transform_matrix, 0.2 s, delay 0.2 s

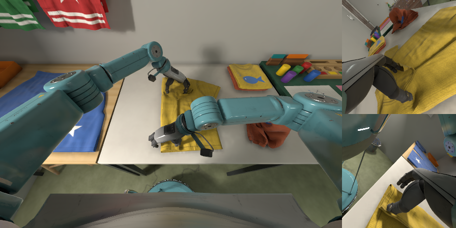R 324 17 807, 0 0 -100, 0 100 0, 62, tips 15 8 124, 21 85 126, 4 85 125. L 604 -29 806, 0 1 -100, -5 100 1, 75, tips 15 -2 124, 21 -91 126, 4 -92 126. Base. Head 0 57. Camera 183 0 1243, 54 0 -84, 0 -100 0
right matrix: -1.000 -0.005 0.005 0.324 -0.005 1.000 0.003 0.017 -0.005 0.003 -1.000 0.807; gripper: 0.062; thumb: 0.015 0.008 0.124; index: 0.021 0.085 0.126; middle: 0.004 0.085 0.125
left matrix: -0.999 -0.051 -0.004 0.604 -0.051 0.999 0.005 -0.029 0.004 0.005 -1.000 0.806; gripper: 0.075; thumb: 0.015 -0.002 0.124; index: 0.021 -0.091 0.126; middle: 0.004 -0.092 0.126
base: 0.000 0.000 0.000
head: 0.000 1.000

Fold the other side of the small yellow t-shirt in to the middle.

right matrix: -1.000 -0.004 0.004 0.324 -0.004 1.000 0.001 -0.002 -0.004 0.001 -1.000 0.809
left matrix: -0.996 -0.085 -0.004 0.602 -0.085 0.996 0.006 -0.046 0.003 0.006 -1.000 0.809; index: 0.021 -0.092 0.126
head: -0.003 1.000
